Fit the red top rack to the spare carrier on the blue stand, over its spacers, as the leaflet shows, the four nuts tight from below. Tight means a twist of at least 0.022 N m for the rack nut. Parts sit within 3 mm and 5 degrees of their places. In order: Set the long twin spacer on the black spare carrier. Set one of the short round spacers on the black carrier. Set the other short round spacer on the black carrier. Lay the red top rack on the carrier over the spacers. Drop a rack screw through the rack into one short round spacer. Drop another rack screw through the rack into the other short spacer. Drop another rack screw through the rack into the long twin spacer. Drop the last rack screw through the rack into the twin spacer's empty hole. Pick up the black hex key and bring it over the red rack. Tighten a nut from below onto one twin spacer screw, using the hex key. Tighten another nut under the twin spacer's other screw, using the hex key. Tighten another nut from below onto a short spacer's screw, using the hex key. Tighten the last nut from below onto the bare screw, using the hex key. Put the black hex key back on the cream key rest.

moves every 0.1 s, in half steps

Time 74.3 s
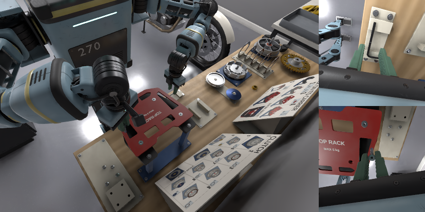C556 R477622315500600499446499416015e402582301 L527683402500600500562500421031e563604465

R512508624502498502500e540496512
R511506616e542492514
R508504572
R503504524502498500500
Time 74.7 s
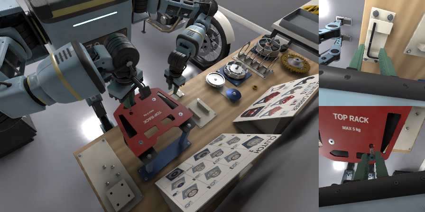C556 R479623335500600500447499415015e410581303 L527683402500600500562500421031e563604465

hold
hold
hold
R500516500
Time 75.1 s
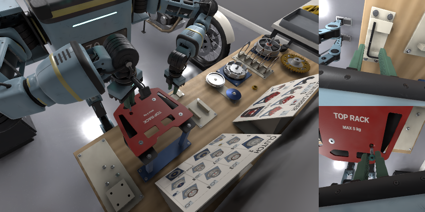C556 R479624335500600500447500415015e410581303 L527683402500600500562499421031e563603465

R498530500
R498532498
R500524498
R500520500
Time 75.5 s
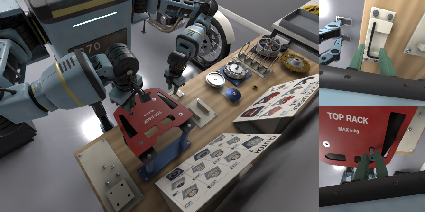C556 R478630334500600500447500415015e410585303 L527683402500600500562500421031e563604465

R500516500
hold
R500502500
hold
hold
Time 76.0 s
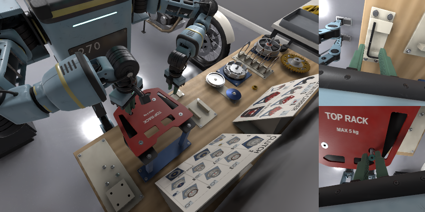C556 R478632334500600500447500415015e409586303 L527683402500600500562500421031e563603465

R500516500 L496524501500498500500
R500530502 L492548501e498518486
R500532502 L494550501
R500526502 L498536498
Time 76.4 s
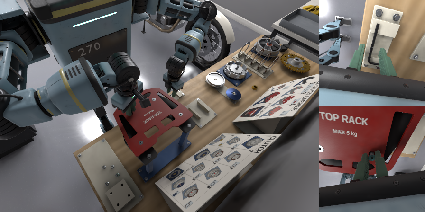C556 R479637334500600500447500415015e410589303 L526691402500600500563500422031e562607463

R500516502 L500520500
hold
hold
R500500500500500500513 L500500502500500500469
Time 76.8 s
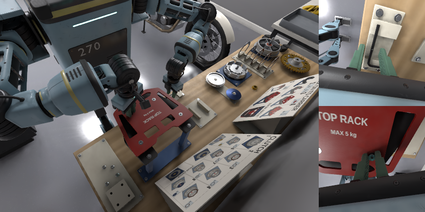C556 R479639335500600500447500415015e409590303 L526693402500600500563499422029e562608463

hold
L500500500
hold
hold
hold
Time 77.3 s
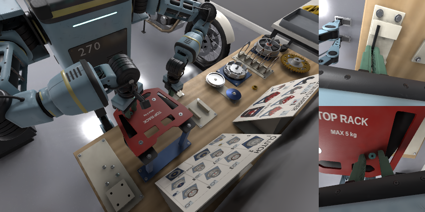C556 R479639335500600500447500415028e409590303 L526693402500600500563500422005e562608463

R506470497499500496500
R519444493498496488505
R558454480493488465500
R600478463486480441503e483506494 L500494500
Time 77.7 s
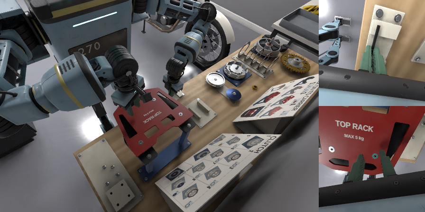C556 R485630332513599497451504413033e409587302 L526693402500600500563499422005e562608463

R618476449477474426500e475518492 L500462498500504500500
R619460442468472418500e466528491 L501426496500512500500
R605442442458470417500 L500410488500538500500
R587424443448470421500 L501408478502564500500
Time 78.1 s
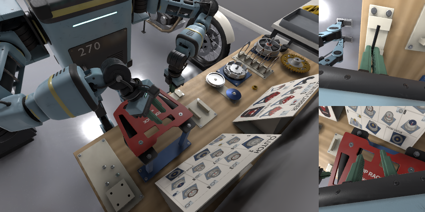C556 R509622320566574485474503404035e403592301 L526679401500600499551499414005e563602464

R563414446441472426500 L502406471502580500500
R542408454433474431500 L502406469500588500500e503448475
R519406467426478438500 L500406470500590498500
R499410480421480445500 L502406469500588498500
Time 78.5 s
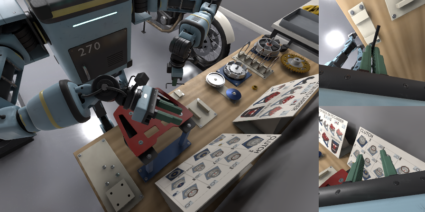C556 R519602310595522477486464408035e395601300 L526658394500600499488499401005e564591460

R483420494416484451500 L501408467502588500500
R470434504413486456500e463562509 L499410466502588500500
R462452518410488462500e462568516 L496418460500590498500
R456470529406492467500e465578523 L491426453500590498500
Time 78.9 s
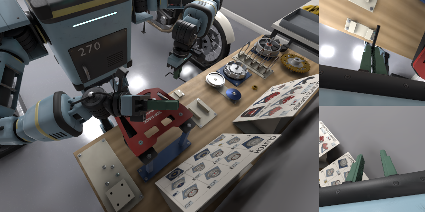C556 R514587311597479489477420445035e387613302 L526639386500600499429500430005e563582454

R453490539403492473500e466588531 L486436443502590498500
R454514543402494480500 L480450434502588498500
R454536543403496486500 L475460423500588500500e479480422
R456558543404498492500 L472468417500590500500e474482417
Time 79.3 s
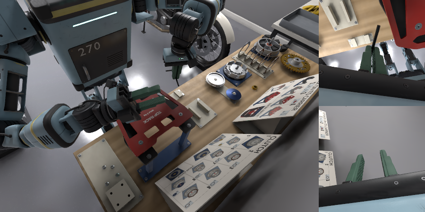C556 R504590320593467516465407511035e380633310 L522627372500600500400500491005e560576438

R459574538407496497500 L467476414498590498500e467488414
R462590532409494503500 L465482410500588498500
R463596525410494507500 L464476406498590498500
R466602517421496511500 L465480408500590500500
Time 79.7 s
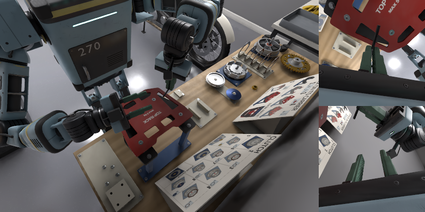C556 R495608327593488536465435568035e373641317 L515621352500600500417500556005e551575419

R479564511451496507500 L467480408500590498500
R494520503 L470482415498582498500e443490429
R502502500498500500500 L480490448498550500500
L496496484498516500500
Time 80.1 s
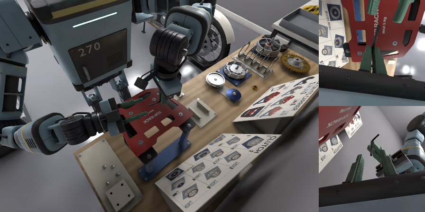C556 R493617328592500539466450580035e369640316 L508618335500600501459499591005e540574404

R500498502
hold
L500502500
hold
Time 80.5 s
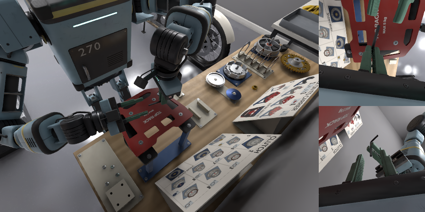C556 R493617328592500539466450580035e369640316 L508618335500600500460500592005e540574404

hold
R500500500 L500502500
hold
hold
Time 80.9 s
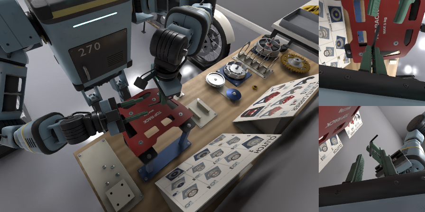C556 R493617328592500539466450580035e369640316 L508618335500600500460500592005e540574404

hold
R514500500
R528498500
R533498505
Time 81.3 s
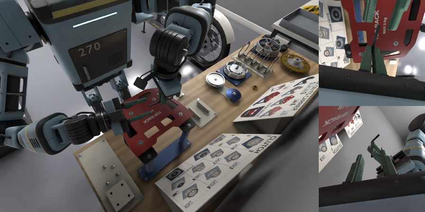C556 R497616328592500539466450580035e372640316 L508618335500600500460500592005e540574404

R532500512
R517500508
R505498503
hold
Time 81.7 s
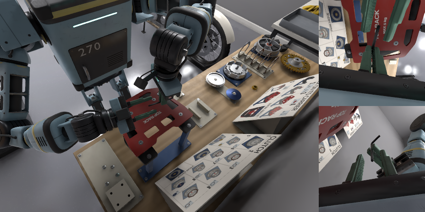C556 R500616330592500539466450580035e376640315 L508618335500600500460500592005e540574404

hold
R500500500500500502465
hold
hold
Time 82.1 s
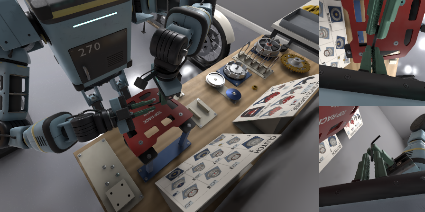C556 R500616330592500539467450580006e376640315 L508618335500600500460500592005e540574404

hold
hold
hold
L500500500500502500519
hold
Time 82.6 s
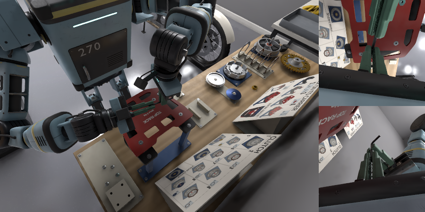C556 R500616330592500539467450580004e376640315 L508618335500600500461500592013e540574404

hold
hold
R500500500493500497500
R500500500459500482500
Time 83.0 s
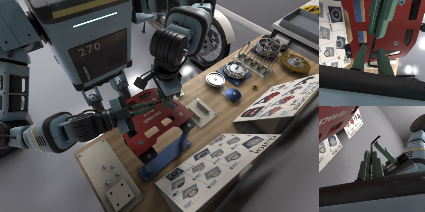C556 R500616329592500539466452581004e376640315 L508618335500600500461500592024e540574404

R500500500424500466500
R500500498409500460500
R500500500407502459500
R500500500405502459500
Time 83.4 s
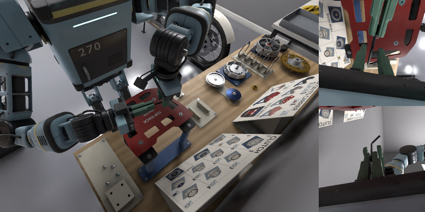C556 R500617329592500539462519591004e378644318 L508618335500600500461500592024e540574404

R500498500405500459500
R500500500405500459500
R500500500414500462500
R500500500446500477500
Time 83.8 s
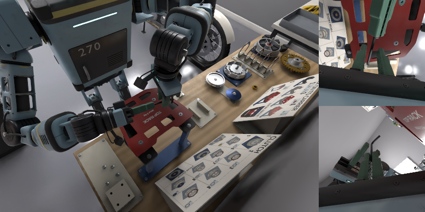C556 R500617330592500539478582553004e380648321 L508618335500600500461500592024e540574404

hold
R500500500498500498500
hold
hold
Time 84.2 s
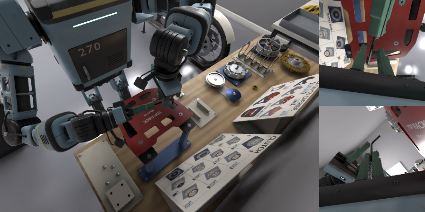C556 R500617329592500539480587546004e380648321 L508618335500600500461500592024e540574404

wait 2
L500498500
R500498502
hold
L500500502
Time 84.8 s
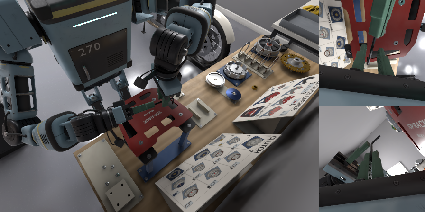C556 R500616330592500539480587546004e380648321 L508618335500600500461500592024e540574404

hold
L500500500
L508500503
L526502510
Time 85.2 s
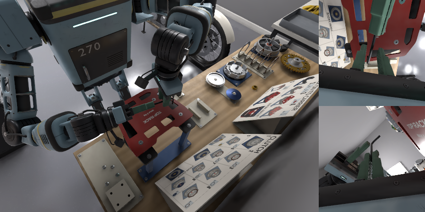C556 R500616330592500539480587546004e380648321 L510618336500600500461500592024e541574405

L538504515
R502500500 L543504516500502500500
L532502512
R500500500 L515500504
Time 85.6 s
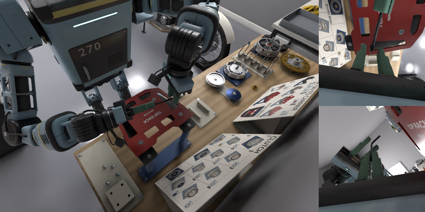C556 R500616330592500539480587546004e380648321 L518619339500600500462500592024e545575409

hold
hold
L498500500500500498476
hold
